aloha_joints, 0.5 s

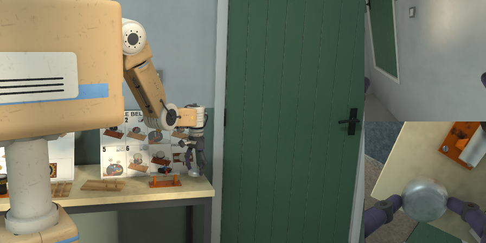R joints 9 25 68 63 -27 -88 -47, 195 -662 63, 1 -1 -100, 100 7 1, 50, tips 0 -35 146, 0 33 146. L joints 19 68 23 121 -52 42 0, 347 254 617, 32 -94 -7, 94 32 -4, 126, tips 0 75 146, 0 -74 147. Torso joints 707. Base. Camera -893 153 553, 81 -55 -21, -57 -82 1
[0.336, 1.181, 0.397, 2.104, -0.903, 0.729, -0.002, 1.00, 0.000, 0.075, 0.146, 0.000, -0.074, 0.147, 0.162, 0.433, 1.187, 1.092, -0.478, -1.539, -0.818, 0.40, 0.000, -0.035, 0.146, 0.000, 0.033, 0.146, 0.707, 0.000, 0.000, 0.000]

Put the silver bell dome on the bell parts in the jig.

[0.336, 1.181, 0.397, 2.103, -0.903, 0.729, -0.002, 1.00, 0.000, 0.075, 0.146, 0.000, -0.074, 0.147, 0.285, 0.383, 1.334, 1.253, -1.025, -1.788, -1.408, 0.28, 0.000, -0.022, 0.144, 0.000, 0.016, 0.142, 0.707, 0.000, 0.000, 0.000]
